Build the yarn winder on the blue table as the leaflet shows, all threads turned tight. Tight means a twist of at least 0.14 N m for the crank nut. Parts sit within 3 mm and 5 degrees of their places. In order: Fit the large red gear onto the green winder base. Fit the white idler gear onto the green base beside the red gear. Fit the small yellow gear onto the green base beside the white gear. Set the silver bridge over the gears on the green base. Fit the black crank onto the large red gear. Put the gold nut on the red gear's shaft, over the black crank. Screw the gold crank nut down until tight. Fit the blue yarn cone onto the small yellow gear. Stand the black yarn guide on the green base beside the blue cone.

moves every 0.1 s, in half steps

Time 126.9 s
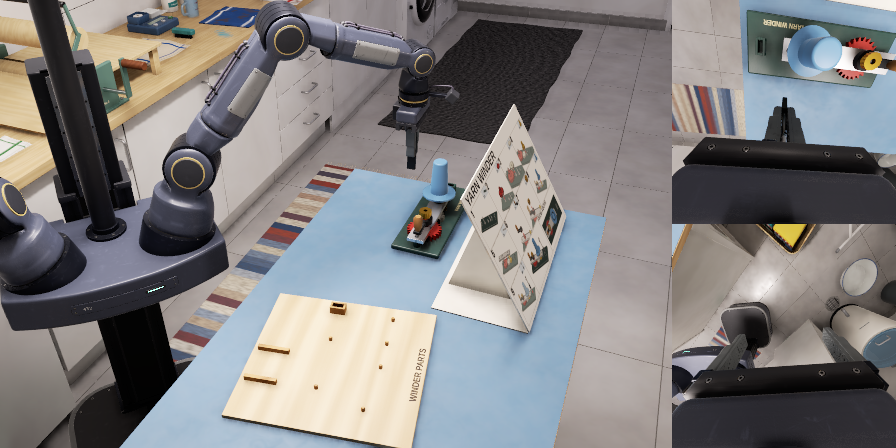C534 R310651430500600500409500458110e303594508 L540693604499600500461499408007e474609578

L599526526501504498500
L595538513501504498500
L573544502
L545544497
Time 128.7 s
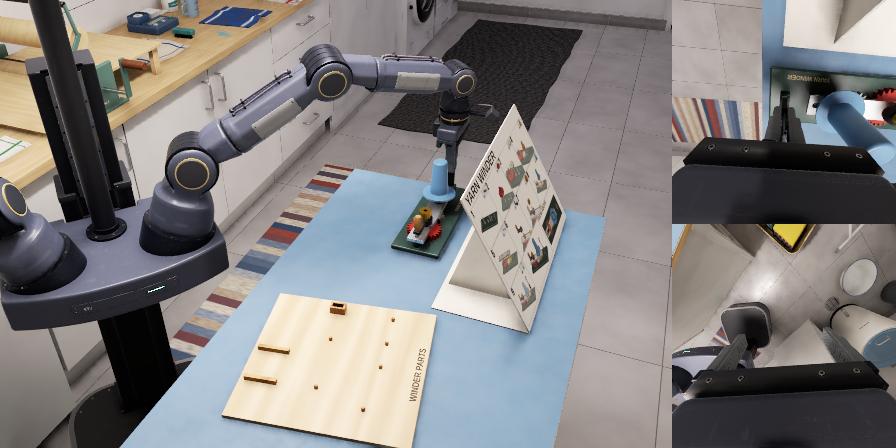C534 R310651430500600500409500458110e303594508 L564707608500600500458500409007e492631582

L497514501
L498516499
L498520499
L498520499
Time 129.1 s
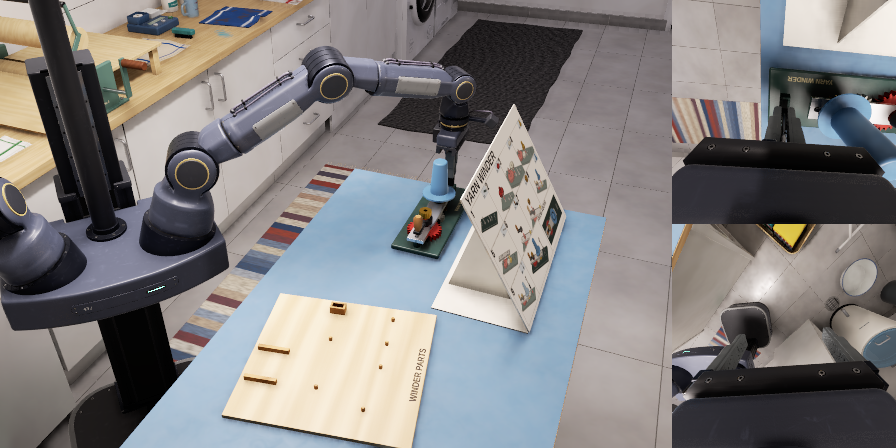C534 R310651430500600500409500458110e303594508 L564711608500600500458500409007e492632582

L497514501
hold
L497500501
hold
L497500501500500500533
hold
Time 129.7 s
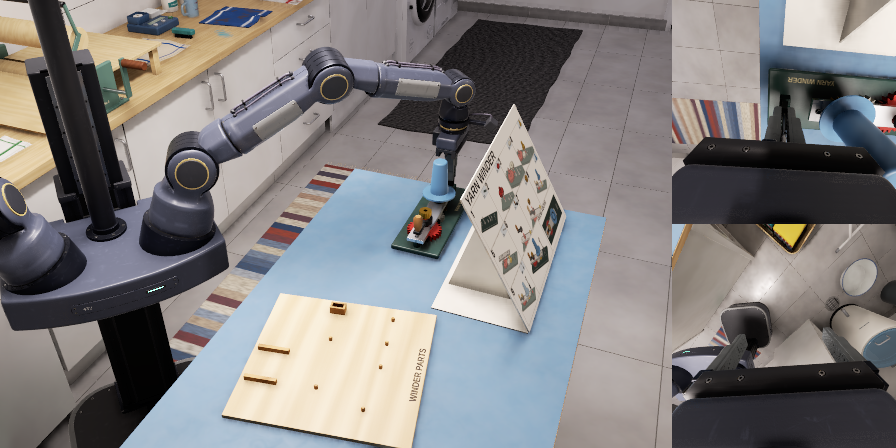C534 R310651430500600500409500458110e303594508 L564712608500600500458500409007e492633582

hold
hold
hold
hold
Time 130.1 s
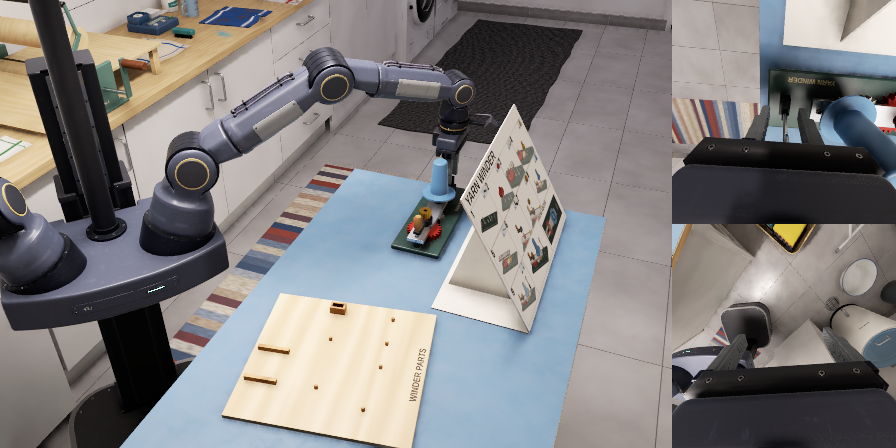C534 R310651430500600500409500458110e303594508 L564712608500600500458500409040e493633582

L498494499
L498482499
L498468499
L497456501
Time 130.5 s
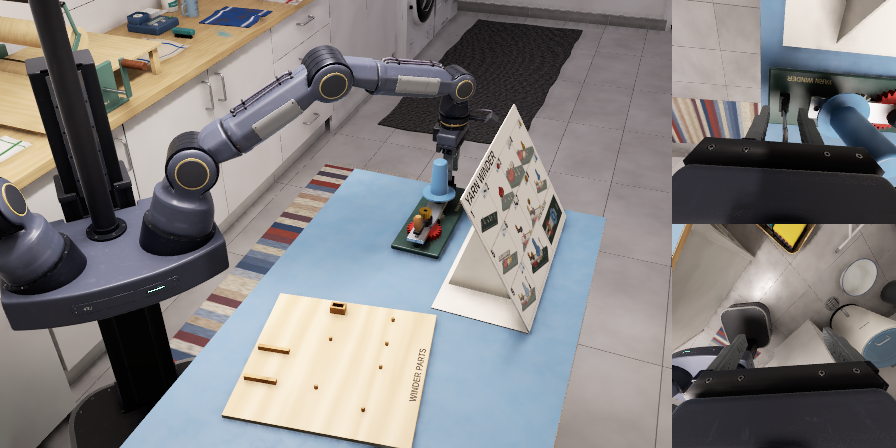C534 R310651430500600500409500458110e303594508 L564708608500600500458500409040e492632582

L497448501
L499440502
L497438501
L497434501
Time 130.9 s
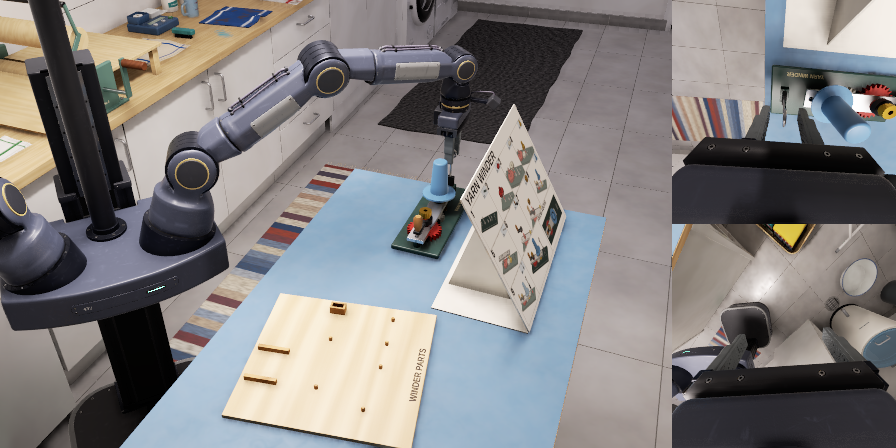C534 R310651430500600500409500458110e303594508 L564697608500600500458500409040e490629582

L495432503
L484440503
L469448507
L443448514
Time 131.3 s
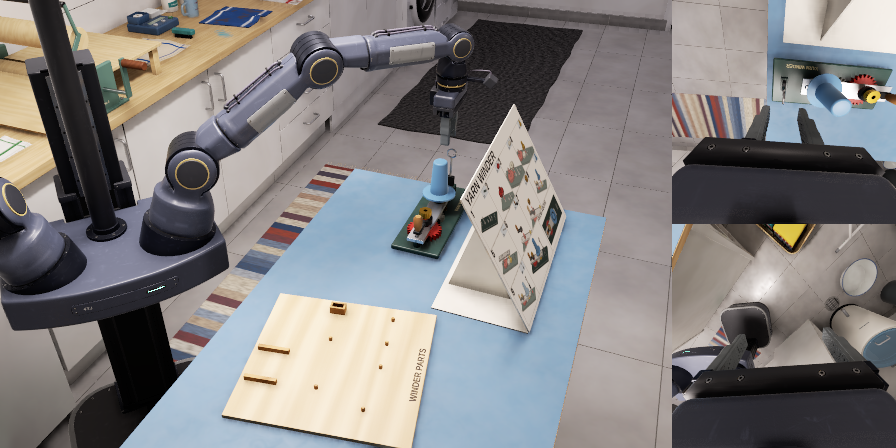C534 R310651430500600500409500458110e303594508 L561686609500600500458500409040e487624582

L423448518
L412452521
L417464518
L435482515
